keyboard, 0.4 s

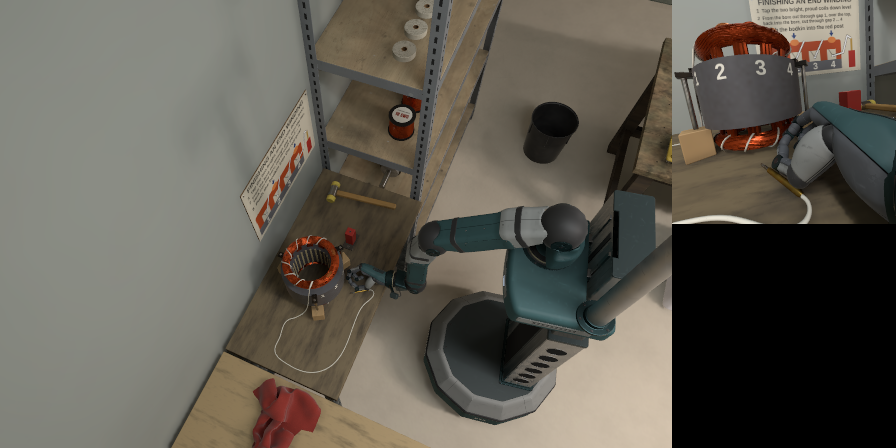R -62 1748 680, -82 49 -30, -51 -39 76, 0, tips 19 41 105, 20 52 107, 7 44 68. Base. Camera 2517, -5 88 47, 100 6 0

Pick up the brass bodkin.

> d3 s18 q2
